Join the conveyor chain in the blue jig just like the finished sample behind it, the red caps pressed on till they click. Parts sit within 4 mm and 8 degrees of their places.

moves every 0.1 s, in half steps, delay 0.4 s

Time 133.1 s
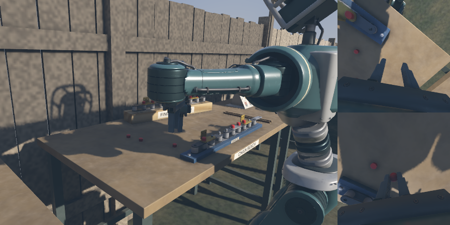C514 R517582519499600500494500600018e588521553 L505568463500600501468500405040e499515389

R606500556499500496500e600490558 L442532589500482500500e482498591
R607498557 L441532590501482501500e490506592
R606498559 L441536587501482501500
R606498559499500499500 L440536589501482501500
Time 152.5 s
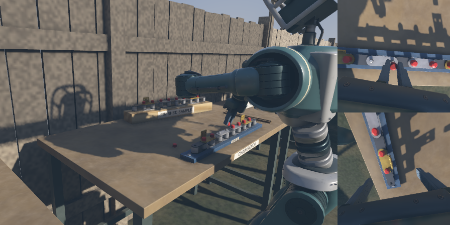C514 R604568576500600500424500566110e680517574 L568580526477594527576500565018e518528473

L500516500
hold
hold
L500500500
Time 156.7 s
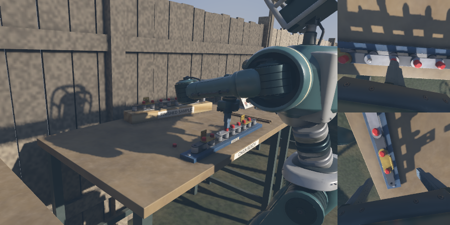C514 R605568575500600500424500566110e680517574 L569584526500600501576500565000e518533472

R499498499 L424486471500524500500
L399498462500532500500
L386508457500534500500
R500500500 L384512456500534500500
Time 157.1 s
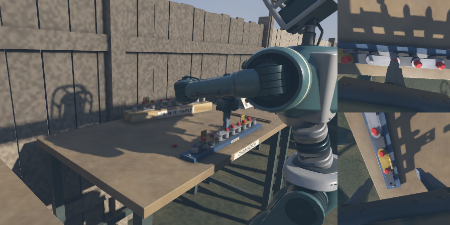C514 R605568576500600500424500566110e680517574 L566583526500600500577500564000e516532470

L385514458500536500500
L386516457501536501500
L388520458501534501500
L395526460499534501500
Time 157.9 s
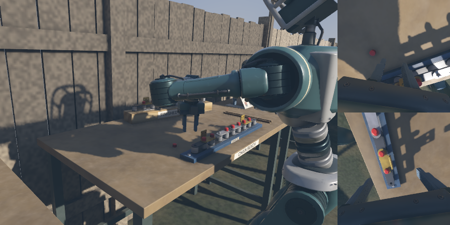C514 R604568576500600500424500566110e680517574 L521585508500600501598500521040e497529437

hold
hold
hold
hold
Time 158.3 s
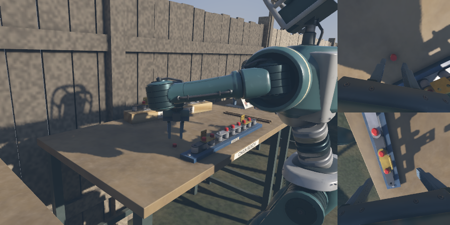C514 R604568576500600500424500566110e680517574 L507591502501600500600499506040e496530429

L500498503
hold
L501500501
hold
hold
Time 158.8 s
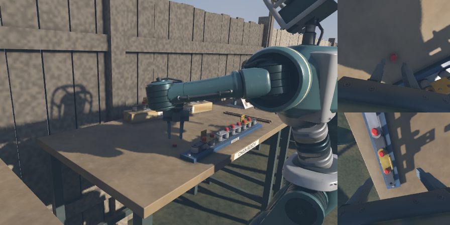C514 R604568576500600500424500566110e680517574 L507591502500600500600500507040e496530429

L500512500
L500524503
L500536503
L501540501
L500532500
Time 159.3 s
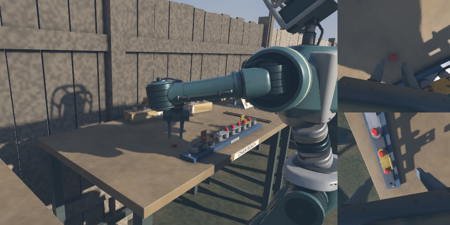C514 R604568576500600500424500566110e680517574 L508591503500600500600500507040e496530429

L500522500
L500510500
hold
hold
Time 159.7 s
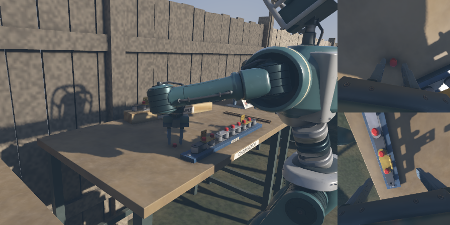C514 R604568576500600500424500566110e680517574 L508599503500600500600500507040e497533430

L500500500500500500460
hold
hold
hold
hold
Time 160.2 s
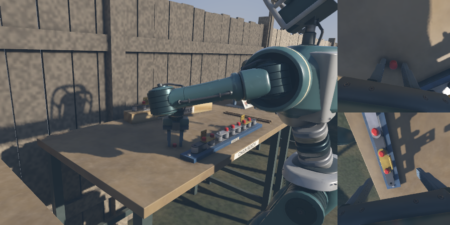C514 R604568576500600500424500566110e680517574 L508601503500600500600500507040e497535430

hold
hold
hold
L503476500
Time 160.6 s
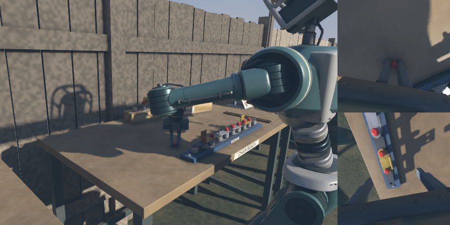C514 R604568576500600500424500566110e680517574 L508601503500600500600500507018e497535430

L511450501
L535434506
L563434514
L587444519
L601460520
L608474522
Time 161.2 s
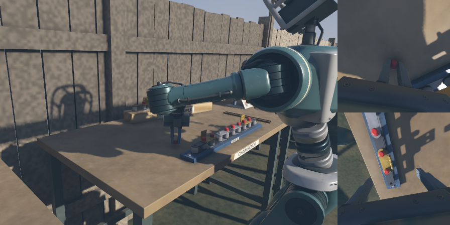C514 R604568576500600500424500566110e680517574 L510593503500600500600500507018e496531431

L609480523
L606484523e528494574
L599486521
L584488516
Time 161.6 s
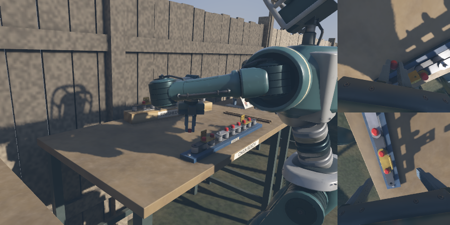C514 R604568576500600500424500566110e680517574 L527583507500600500600500506018e497529438

L562492512
L532496506
hold
hold
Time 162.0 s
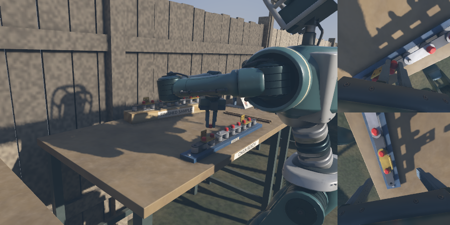C514 R604568576500600500424500566110e680517574 L550579513500600500600500507018e503528454

hold
hold
hold
hold
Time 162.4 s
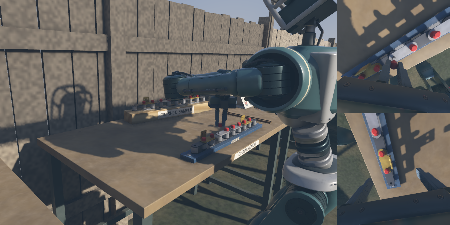C514 R604568576500600500424500566110e680517574 L558578514500600500600500507018e507528460

hold
L500508500
L500516500
L500522500500500503500
L501524501
L501524501
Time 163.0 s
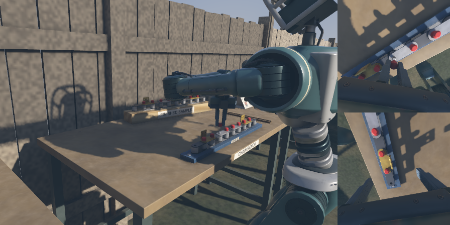C514 R604568576500600500424500566110e680517574 L558578514500600500600500507018e507528460

L500520500
L500516500
L500516500
hold
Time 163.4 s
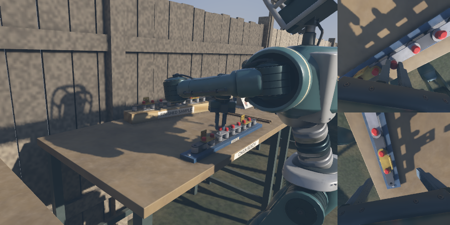C514 R604568576500600500424500566110e680517574 L558583514499600500600501507018e508530460

hold
hold
L500502500500500500510
L500502500500500500507
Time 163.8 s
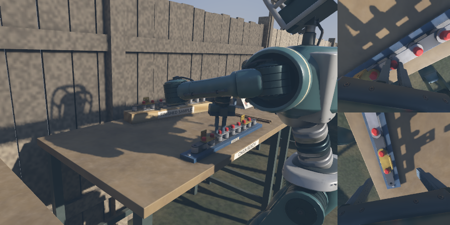C514 R604568576500600500424500566110e680517574 L558587514499600500600501507018e508532460

hold
hold
hold
hold
L500498500
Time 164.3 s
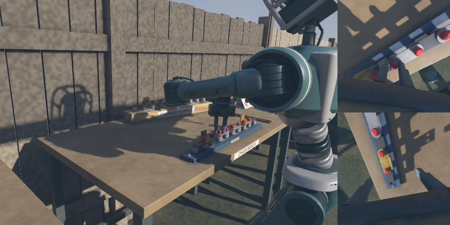C514 R604568576500600500424500566110e680517574 L558587514499600500600501506025e508532460

L500496500
L500492500
L500486500
L500484500
L500486497500500497500
L500490497500500497475
hold
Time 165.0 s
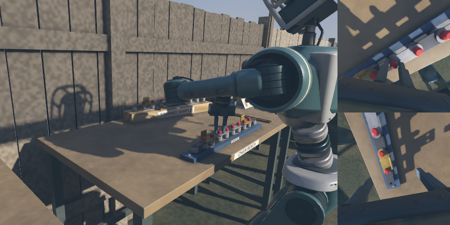C514 R604568576500600500424500566110e680517574 L558586514499600500600501506025e508532460

L500498500
hold
hold
hold
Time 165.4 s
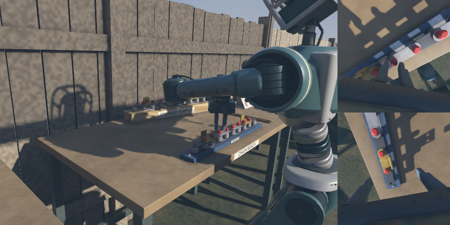C514 R604568576500600500424500566110e680517574 L558583514500600500600500507014e507531459

hold
L500502500
L500504500
L500508500
L500512500
L500518500
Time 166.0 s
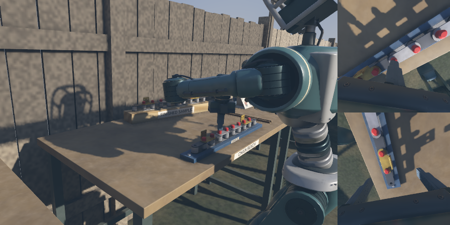C514 R604568576500600500424500566110e680517574 L558583514500600500600500507000e507531459

L500526500
L500532500
L500534500
hold
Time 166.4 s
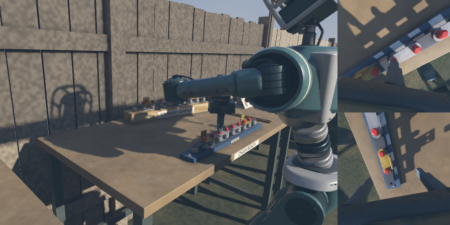C514 R604568576500600500424500566110e680517574 L558584514500600500600500506000e507531459

L500524500
L500506500
L495486494
L487464485
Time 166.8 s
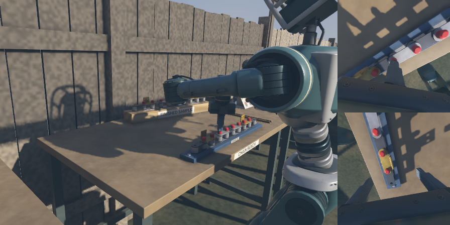C514 R605568575500600500424500566110e680517574 L558584514499600501600500506000e507531459

L468452464500500500540
L447456437500500500540
L430464418500500500540
L424472412500500500540
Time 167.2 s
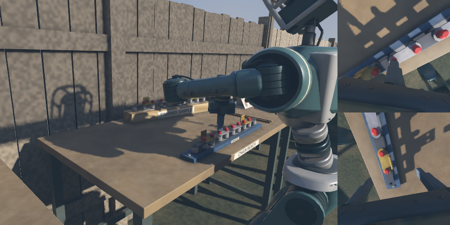C514 R604568576500600500424500566110e680518574 L558583514500600500600500506000e507531459

L425478409499500501540
L426482411499500501540
L435484421499500501540
L447488437499500501540
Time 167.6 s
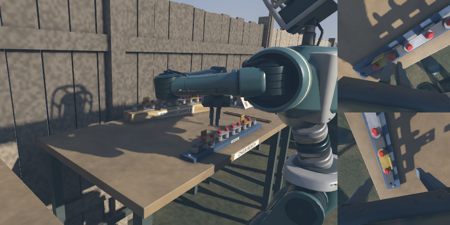C514 R604568576500600500424500566110e680517574 L547574501500600500600500507017e499526444

L465492461500500500540
L487496485499500499540
L497500497497500500539
L500500500499500501500
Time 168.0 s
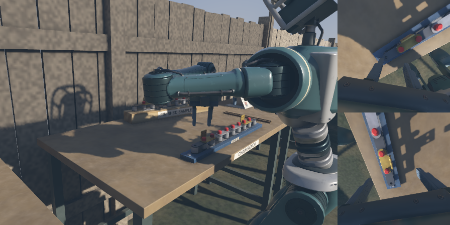C514 R604568576500600500424500566110e680517574 L530569480500600500600500507058e494522413

hold
hold
hold
hold
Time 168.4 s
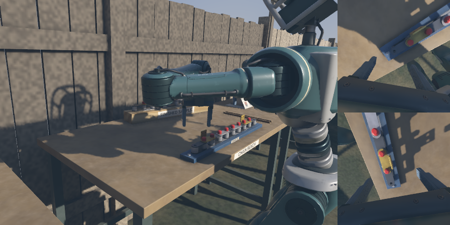C514 R604568576500600500425500566110e680517574 L527568477500600500600500506089e494522410

hold
hold
hold
hold
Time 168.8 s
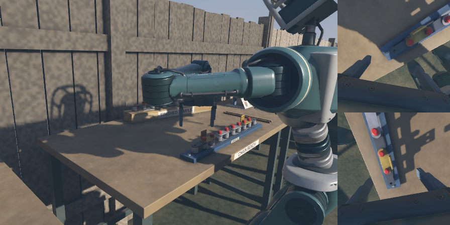C514 R604568576500600500424500566110e680517574 L528568477500600500600500507110e494522410

hold
hold
hold
hold
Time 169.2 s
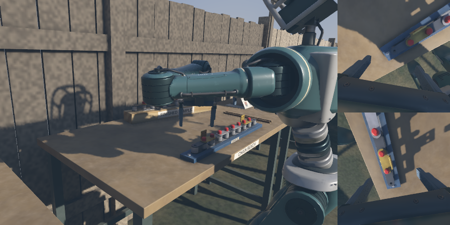C514 R604568576500600500424500566110e680517574 L528568477500600500600500507110e494522410

hold
hold
hold
hold
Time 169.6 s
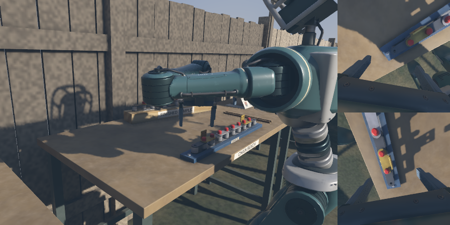C514 R604568576500600500424500566110e680517574 L528568477500600500600500507110e494522410

done
